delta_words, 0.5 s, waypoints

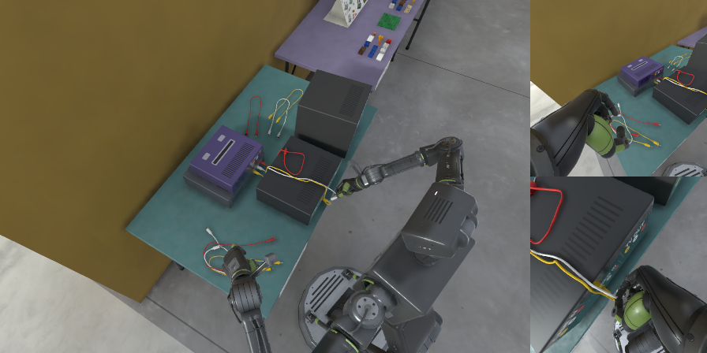R 318 1311 668, -64 61 -47, 7 66 75, 0, tips 18 40 105, 20 49 106, 7 45 63, -11 43 56, -22 42 51. L -53 972 286, 30 91 30, 70 1 -71, 11, tips 18 -28 106, 17 -66 108, 7 -43 74, -10 -40 66, -21 -40 59. Base. Camera 1391, 0 86 51, 100 0 0

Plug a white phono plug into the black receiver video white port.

R right 18 up 30 near 8 tipnear 8 ccw 2 tipright 13 open 1t502517490i503485488m500500501r500500500l500500500 L right 0 open 1t500500500i500500500m500500500l500500500 B500500500
